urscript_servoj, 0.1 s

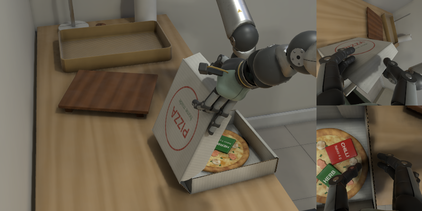R joints 97 19 -128 120 -62 -35 -87, 477 -122 32, 42 -6 -90, 6 -99 10, 37, tips 0 -27 145, 23 27 147, 0 27 147, -23 102 129. L joints 107 56 -110 120 -28 9 -126, 540 55 273, 26 -74 -62, -36 -67 65, 70, tips 0 45 145, 23 -42 146, 0 -43 146, -23 -100 131. Torso joints 793. Base. Camera 840 849 791, -18 -81 -56, -97 22 -1
servoj([1.7005, 0.3338, -2.2345, 2.0906, -1.0862, -0.6143, -1.5148]) # right
rq_move(181) # right
set_thumb([0.000, -0.027, 0.145]) # right
set_index([0.023, 0.027, 0.147]) # right
set_middle([0.000, 0.027, 0.147]) # right
set_ring([-0.023, 0.102, 0.129]) # right
servoj([1.8667, 0.9797, -1.9273, 2.0885, -0.4846, 0.1631, -2.1930]) # left
rq_move(114) # left
set_thumb([0.000, 0.045, 0.145]) # left
set_index([0.023, -0.042, 0.146]) # left
set_middle([0.000, -0.043, 0.146]) # left
set_ring([-0.023, -0.100, 0.131]) # left
set_torso([0.793])
set_base([0.000, 0.000, 0.0000])

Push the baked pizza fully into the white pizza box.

servoj([1.6960, 0.3223, -2.2313, 2.0765, -1.0889, -0.6074, -1.5135]) # right
rq_move(168) # right
set_thumb([0.000, -0.034, 0.146]) # right
set_index([0.023, 0.028, 0.146]) # right
set_middle([0.000, 0.028, 0.146]) # right
set_ring([-0.023, 0.103, 0.129]) # right
servoj([1.8665, 0.9793, -1.9272, 2.0871, -0.4846, 0.1640, -2.1932]) # left
rq_move(113) # left
set_index([0.023, -0.043, 0.146]) # left
set_ring([-0.023, -0.103, 0.128]) # left
